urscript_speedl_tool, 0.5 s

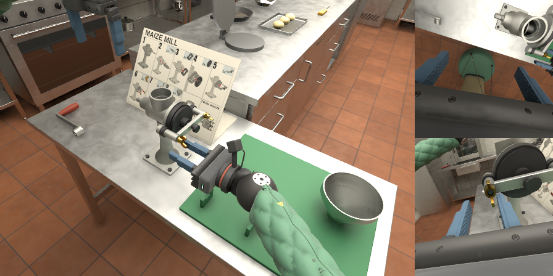R -46 447 428, -82 0 57, 57 0 82, 42. L -234 243 563, 0 100 0, 87 0 -49, 110. Base. Camera 620, 3 69 73, 100 -4 0

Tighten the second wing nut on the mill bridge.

speedl(in_tool([0.036, -0.056, 0.001, 0.00, 0.00, 0.00]), a=5) # right
rq_move(158) # right
speedl(in_tool([0.000, 0.000, 0.000, 0.00, 0.00, 0.00]), a=5) # left
rq_move(0) # left
set_base([0.000, 0.000, 0.000])
